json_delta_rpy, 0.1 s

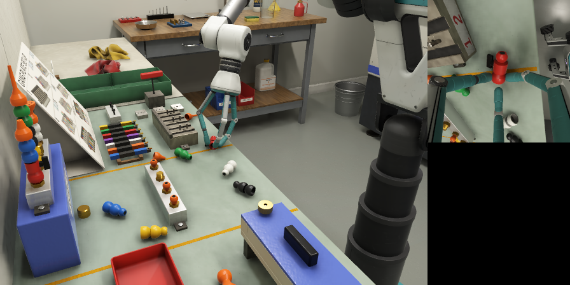R 342 -343 22, 34 17 -92, -62 78 -8, 22, tips 0 -19 199, 15 10 199, -13 7 199. Base. Camera 796 452 510, -44 -77 -47, -87 50 -1

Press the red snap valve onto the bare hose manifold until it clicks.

{"arm": {"position": {"x": 1.9, "y": 2.5, "z": -1.0}, "rotation": {"roll": -0.7, "pitch": 3.5, "yaw": -0.2}, "grip": 0.04}}
